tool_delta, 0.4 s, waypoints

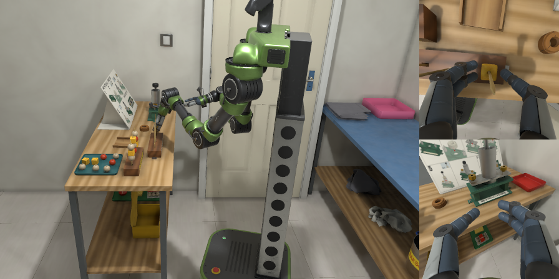R -118 783 2202, -88 34 32, 34 0 94, 32, tips 0 -26 146, 12 24 147, -12 24 147. L -263 811 1877, -36 93 -3, -6 0 100, 39, tips 0 29 146, 12 -28 147, -12 -27 146. Base. Camera 904, 2 42 91, 100 -4 0

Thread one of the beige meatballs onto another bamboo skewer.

R500500500t500500500i500500500m500500500 L514500464500500500495t500497499i500502499m500501500 B500500500
